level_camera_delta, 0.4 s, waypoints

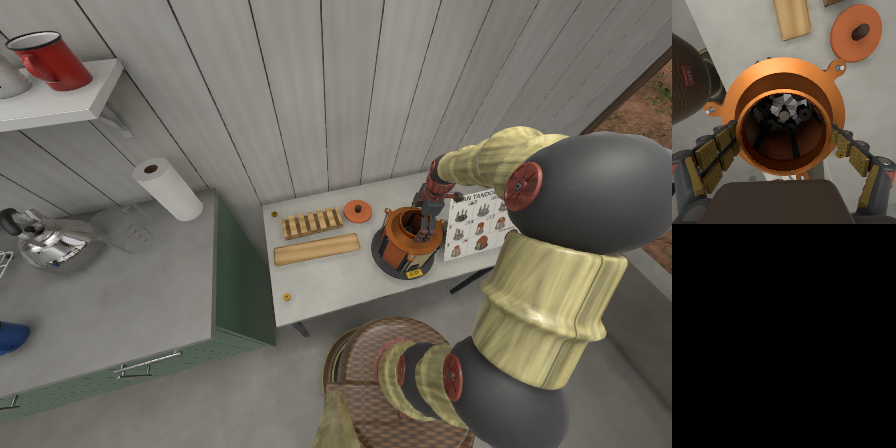R 298 701 447, 0 100 1, 0 -1 100, 127. Base. Camera 924, 0 84 54, 100 0 0

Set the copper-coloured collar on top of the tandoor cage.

R500505500500500500487 B500500500
